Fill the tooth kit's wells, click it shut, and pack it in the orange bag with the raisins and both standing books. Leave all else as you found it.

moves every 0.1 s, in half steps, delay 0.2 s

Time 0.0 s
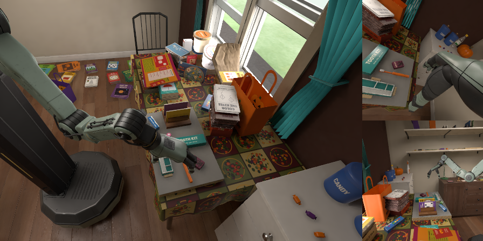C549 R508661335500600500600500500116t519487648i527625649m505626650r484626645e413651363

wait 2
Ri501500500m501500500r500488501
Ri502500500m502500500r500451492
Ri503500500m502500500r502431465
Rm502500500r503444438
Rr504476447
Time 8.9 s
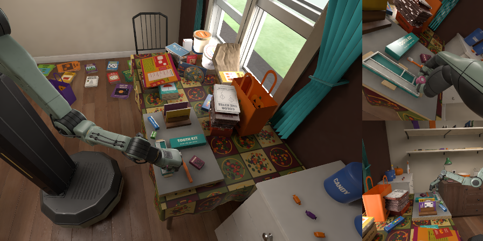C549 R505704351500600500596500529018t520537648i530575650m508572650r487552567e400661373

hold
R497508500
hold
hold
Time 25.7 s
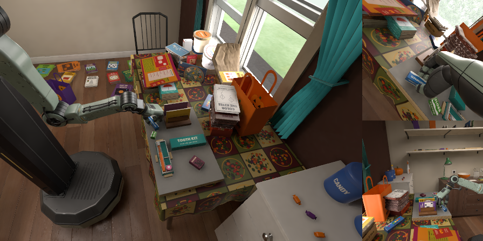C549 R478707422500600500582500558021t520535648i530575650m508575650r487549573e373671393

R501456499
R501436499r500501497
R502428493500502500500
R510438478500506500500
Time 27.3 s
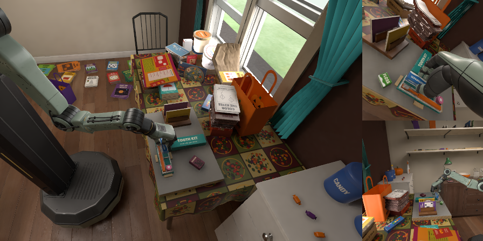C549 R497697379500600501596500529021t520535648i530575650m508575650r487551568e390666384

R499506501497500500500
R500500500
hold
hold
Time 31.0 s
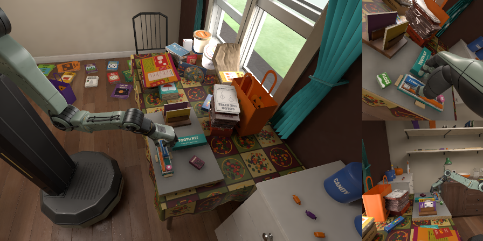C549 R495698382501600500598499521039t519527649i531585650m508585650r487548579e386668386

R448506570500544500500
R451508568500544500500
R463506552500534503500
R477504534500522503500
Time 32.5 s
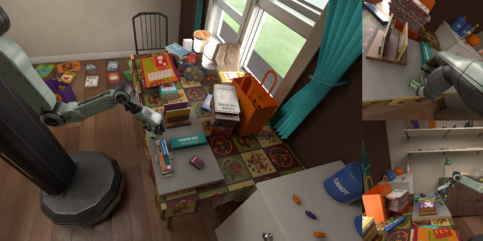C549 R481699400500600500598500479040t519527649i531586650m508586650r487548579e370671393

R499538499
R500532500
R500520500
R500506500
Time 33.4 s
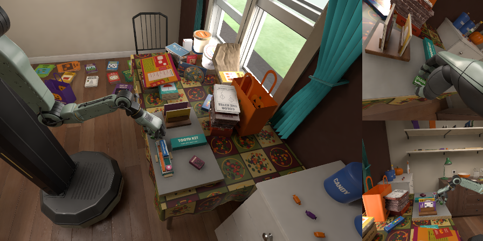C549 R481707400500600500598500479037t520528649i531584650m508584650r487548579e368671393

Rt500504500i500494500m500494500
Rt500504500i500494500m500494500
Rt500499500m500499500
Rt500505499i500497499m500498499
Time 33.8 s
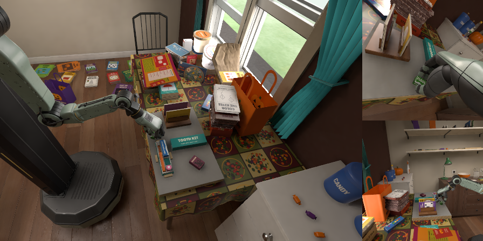C549 R481707400500600500598500479025t520534649i531577650m508577650r487548579e368671393

Rt501511497i499496498m500496498r500500497
Rt501515496i499495498m500495497r500500496
hold
Ri499493498m499493498r500500497
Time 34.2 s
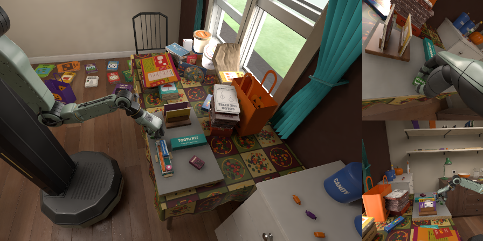C549 R481707400500600500598500479022t519534649i531575650m508576650r487548577e368671393

Rr500500497
Rr500500497
Rr500501497
R500496500r500501497
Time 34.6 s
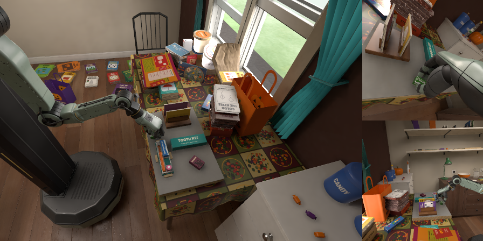C549 R481707400500600500598500479022t519535648i531575650m508576650r487548574e368671393

R500478500
R501458499r500501497
R506448489500496500500
R513452475500490500500
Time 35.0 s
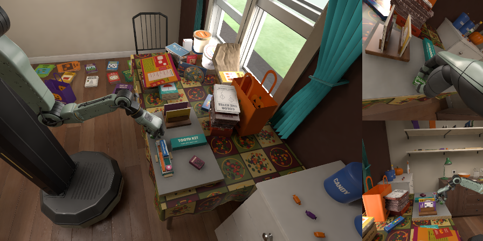C549 R481704400500600500598500479022t519535648i531575650m508575650r487549570e369671393

R527472449500480500500r499502499
R542490423500472500500
R551498404500466500500
R556498394500462500500
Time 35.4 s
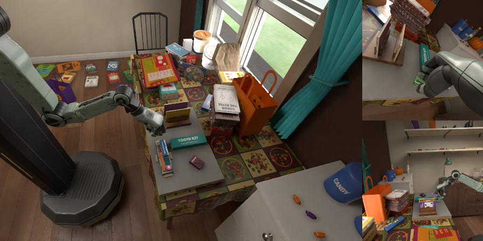C549 R486695392500600500600500490022t519535648i531575650m508575650r486551567e377670391

R556498394500462500500
R551500401499466499500
R537508427499474499500
R523518456499484499500
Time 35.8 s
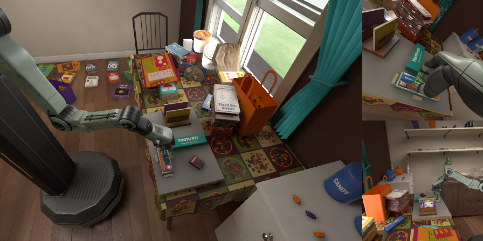C549 R498695370499600500598501519022t519535648i531575650m508575650r486552567e393665380

R511524479
R502526496
R499516501
R499506501
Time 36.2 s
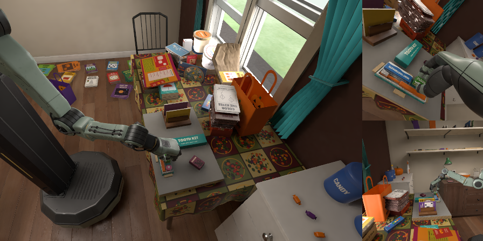C549 R502699361500600500596500529022t519535648i531575650m508575650r486552567e397663377

hold
R500500500
hold
hold
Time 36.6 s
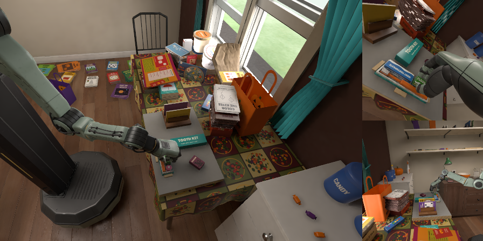C549 R502701361500600500596500528022t519535648i531575650m508575650r486552567e396663377

hold
R501502501
R504506502500502500500
R503508500
R500508500
R499506501
hold
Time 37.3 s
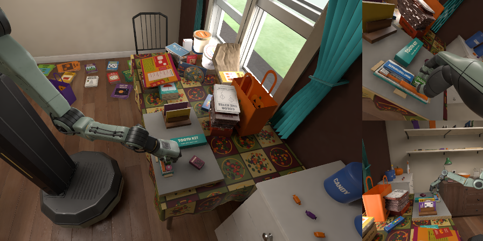C549 R503702361500600500596500528022t519535648i531575650m508575650r486552567e396663377

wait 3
Rt501506499i499496499m500497499
Rt500501500i500499500m500499500
Rt500499500i500501500m500501500
hold
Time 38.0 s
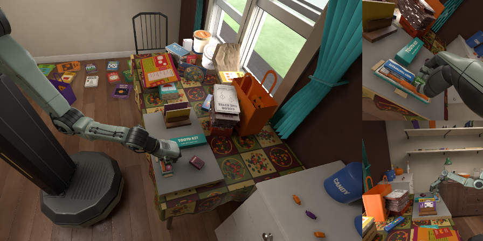C549 R502703361500600500596500528022t519535649i531575650m508576650r486552567e396663378

Rt500499500i500501500m500501500
Ri500501500m500501500
Rt500495500i500505500m500505500r500500501
Rt500494500i500505500r500498505
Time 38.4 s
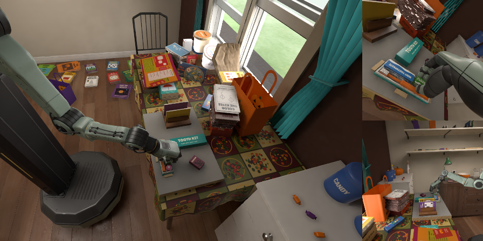C549 R502703361500600500596500528025t519533649i531577650m508577651r486552567e396663378

Rt500494500r500499506
Rr501499506
Rm500500499r501499506
Rt501499500r500498505
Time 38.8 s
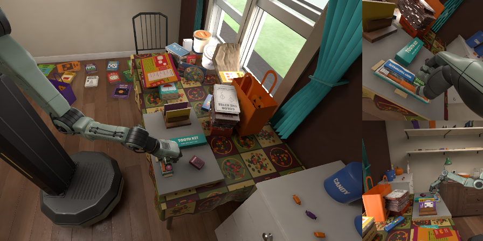C549 R502703361500600500596500528035t519528649i531582650m508582651r486550572e396663378

Rr500498504
hold
Rt500501500r500500501
hold
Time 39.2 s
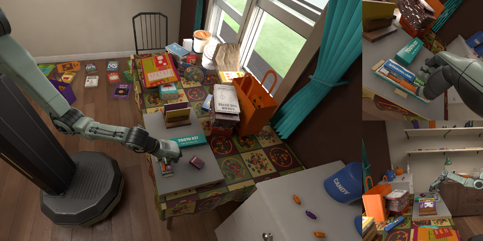C549 R502703361500600500596500528036t520527648i531582650m508582650r486548579e396663378

hold
R501482501500504500500
R505466506500510500500t500498500i500503499m500503500
R515468516500524500500t500495500i500506499m500507500
R522484528500540500500t500492500i500509500m500509500
R528496534500550500500t500490500i500510500m500510500
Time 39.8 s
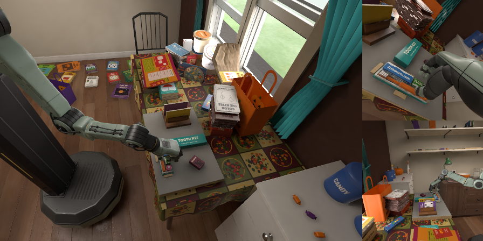C549 R503699362500600500597500524037t520527648i531583650m508583650r486548579e396663378

R530500537500554500500t500489500i500511500m500511500
R532502539499556499500t500490500i500510500m500510500
R532502539499558499500t500494500
R532502539500556500500t500498500
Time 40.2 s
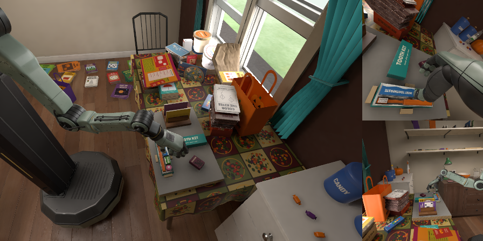C549 R509697369500600501599500489061t519516649i531595650m508595650r486548579e397664384

R533502537500556500500
R533502537497556500500
R533502540497556500500
R533502540500558500500
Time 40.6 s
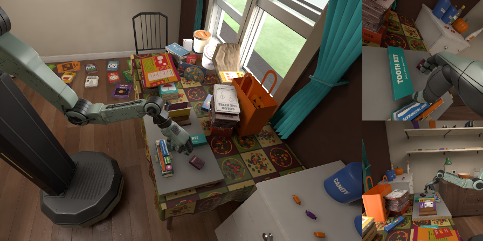C549 R516698377500600501585501448072t519511649i531601650m508602650r486548579e404661391

R532502539500556500500
R529502536500554500500
R526502533500550500500
R523500525500538500500
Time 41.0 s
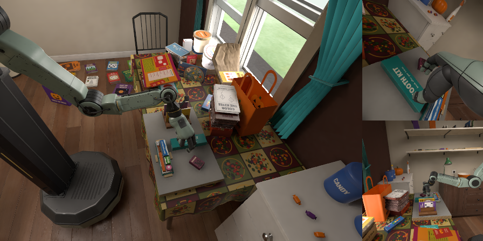C549 R523698386500600500555500417072t519511649i531601650m508602650r486548579e417652399

R516498518500526500500
R506498510500514500500
hold
hold
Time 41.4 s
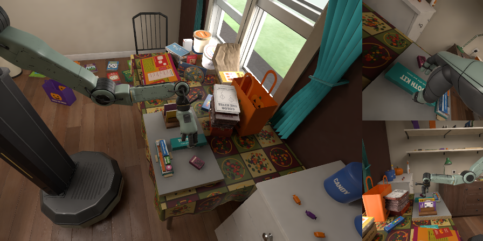C549 R528699391501600500528500404072t519511649i531601650m508602650r486548579e430641404

hold
hold
hold
hold
hold
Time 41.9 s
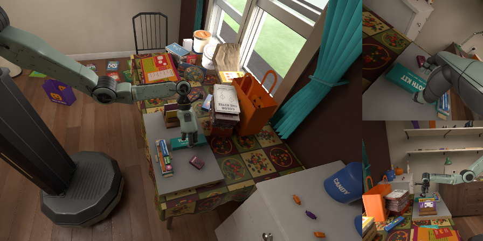C549 R528699392500600500526500403072t519511649i531601650m508602650r486548579e431640405

hold
R504518499
R508534501499500501500
R507540502
R501536501
R499520501
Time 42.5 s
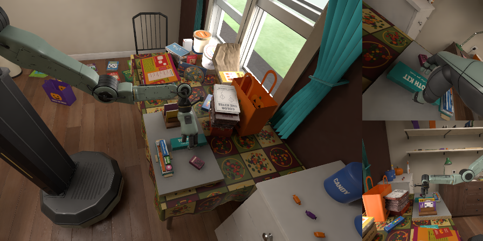C549 R529705392500600499526500403072t519511649i531601650m508602650r486548579e433638405

hold
hold
Rt500503500i500498500m500498500
Rt500506500i500495500m500495500
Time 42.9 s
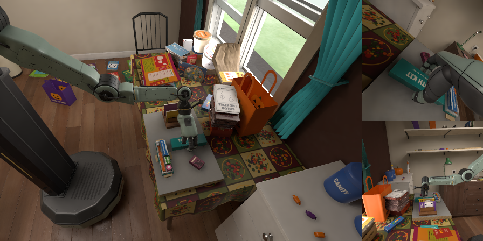C549 R529707392500600499526499403072t519511649i531601650m508602650r486548579e433638406

Ri500495500
Rt500505500i500495500m500495500
Rt500504500i500495500m500495500
Rt500504500i500495500m500495500
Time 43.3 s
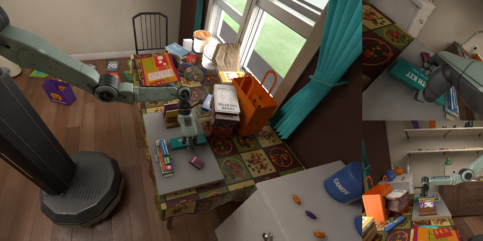C549 R529707392500600499526500403062t520516649i531597650m508597650r486548579e433638406

Rt500504500i500495500m500495500
Ri500498500m500498500
Rt501517497i499493499m500493498r500500498
Rt502530494i499487498m500488496r500500496
Rt503533492i499485497m500485495
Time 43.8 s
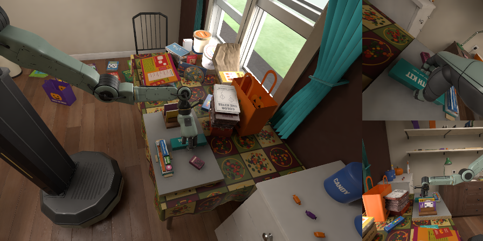C549 R529707392500600499526500403055t519518649i531592650m508592650r486548579e433638406

Rt503533492i498482497m499483496r500500497
Ri498482497r500500497
Rr500500497
Rt502534492r500501497
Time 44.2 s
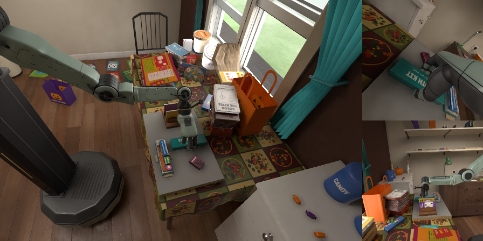C549 R529707392500600499526500403052t520520648i530591650m508591650r486548574e433638405

Rr500501497
R500492500e499492499
R500478500r500501497e499478499
R500464500e499466499
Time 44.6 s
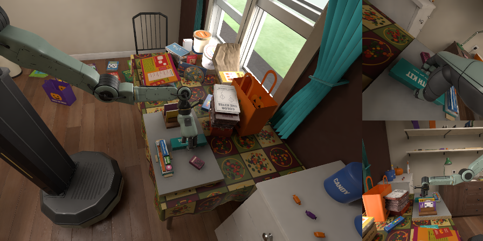C549 R529707392500600499526500403052t519520649i530591650m507591650r486549571e433638406

R499452499e499462499
R499448499r500502499e499462499
R500456500e499460499
R501458501e500460500
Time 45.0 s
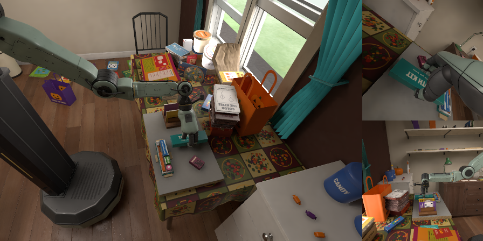C549 R529697392500600500526500403052t519520649i530591650m507591650r486551568e432630405

R501462501e500460500
R500462500e500460500
R499462499e499460499
R500460500e499460499
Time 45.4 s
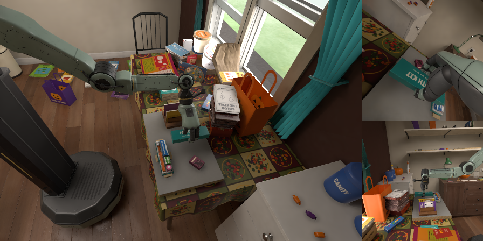C549 R529688392500600499526500403052t519520649i530591650m507591650r486552568e433621405

R500460500e500460500
R500468500e501458499
R500482500e501466499
hold
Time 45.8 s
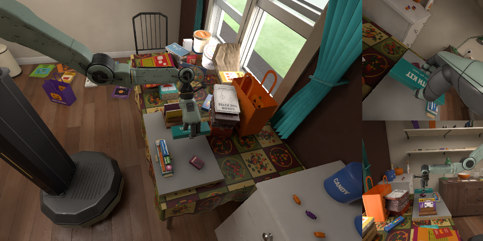C549 R529681392500600500526500403052t519520649i530591650m507591650r486552568e432614405

hold
hold
hold
R500498500
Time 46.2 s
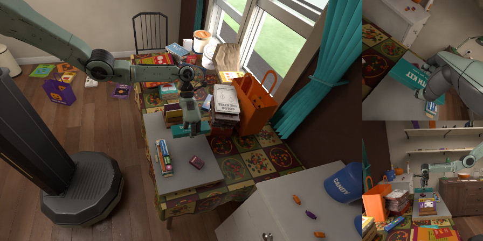C549 R529680392500600500526500403052t519520649i530591650m507591650r486552568e433610405

R489498494500498500500
R471496483500494500500
R455494473500492500500
R445492466500490500500
R440494462500490500500
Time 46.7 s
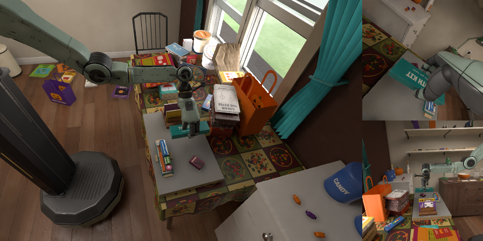C549 R525679390500600500529500404052t519520649i530591650m507591650r486552568e425618403

R437494462500490500500
R432494459501488501500
R424494453500486503500
R414492448499486501500
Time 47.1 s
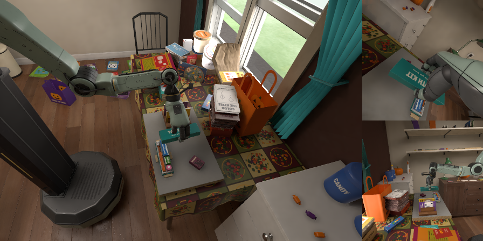C549 R512677382501600500537500407052t519520649i530591650m507591650r486552568e409630397

R404490440500484500500
R396488437500482500500
R392488435499482501500
R391490434499482501500
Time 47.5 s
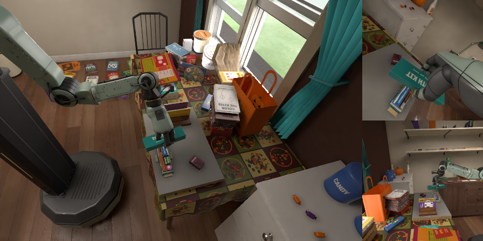C549 R495675371500600500546500411052t519520649i530591650m507591650r486552568e393638393

R391490431500482500500
R391488434501482501500
R396488437500482503500
R402490440499484501500
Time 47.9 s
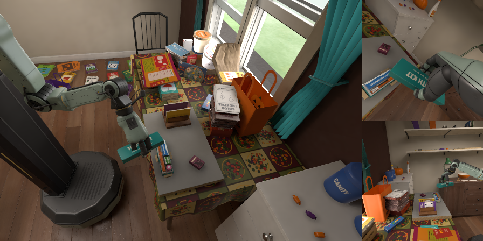C549 R471673357501600500558500419052t519520649i530591650m507591650r486552568e368643390

R410490446499486501500
R418492450499486501500
R424492453499488501500
R428492457499488501500
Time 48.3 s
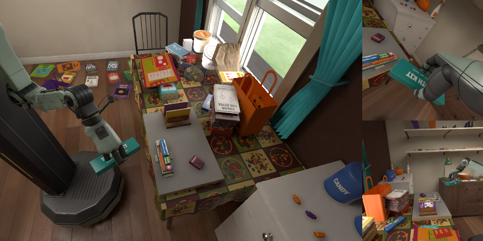C549 R447670342500600500569500428052t519520649i530591650m507591650r486552568e349643397

R432492459499488501500
R433492458499490501500
R433494458499490501500
R434494459499488501500
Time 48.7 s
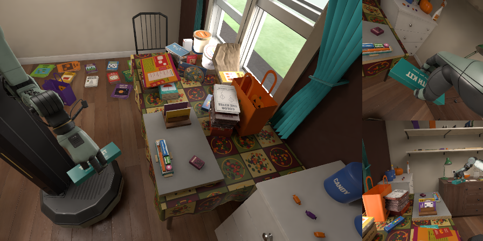C549 R433668334501600500575500434052t519520649i530591650m507591650r486552568e346642402

R434492459499488501500
R433492461500490503500
R432492459501490501500
R432492456500488500500
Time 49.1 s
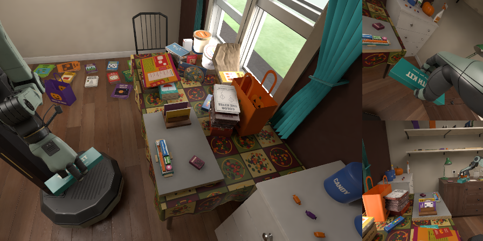C549 R416667324501600499582499442052t519520649i530591650m507591650r486552568e350642407

R429494456500488503500
R426492453500488503500
R424492453500488503500
R417492448500486503500
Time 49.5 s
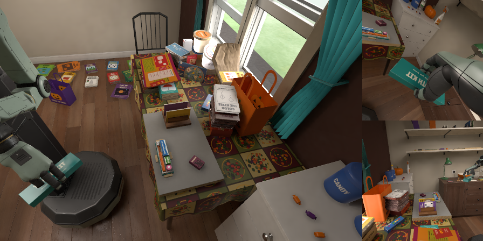C549 R400665314501600499587499450052t519520649i530591650m507591650r486552568e357643401

R407492443501484501500
R409500442503484503500
R421516450501486504500
R441538464500490503500
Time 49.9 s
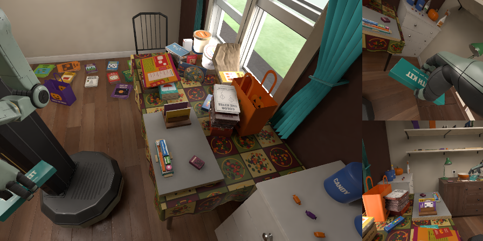C549 R384663304502600499591498459052t519520649i530591650m507591650r486552568e358644390

R464558478501494501500
R484562491
R495552497500500503500
R500536500
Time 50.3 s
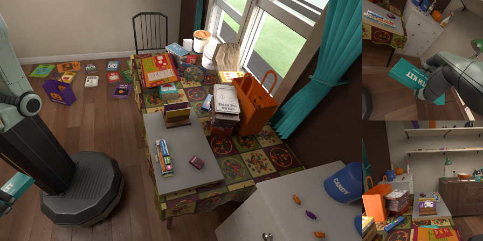C549 R370671296502600500594498466052t519520649i530591650m507591650r486552568e356643381

hold
hold
hold
hold
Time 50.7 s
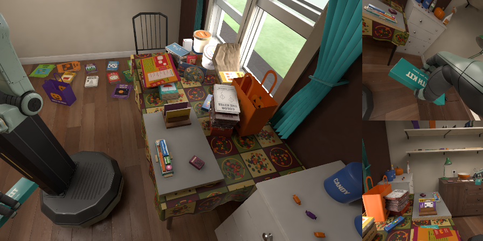C549 R370679295501600500594499467052t519520649i530591650m507591650r486552568e356643382

B500500502
R500500500 B502500508
B504500516
B506500525
